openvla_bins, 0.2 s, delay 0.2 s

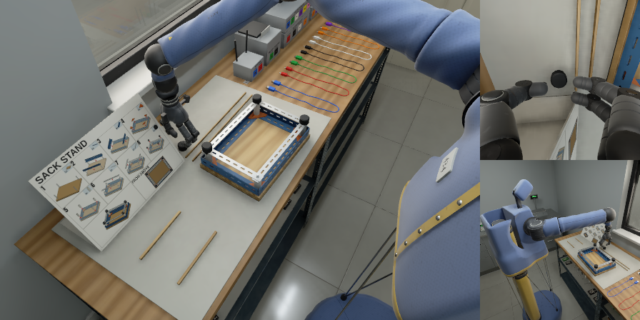R -222 -77 1280, 7 67 74, 79 42 -45, 40, tips 0 -32 159, 15 30 160, -15 30 160. Base. Camera 987, -2 -64 -77

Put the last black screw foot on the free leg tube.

128 135 135 128 128 128 47 128 129 128 128 128 128 128 127 128 128 128 128
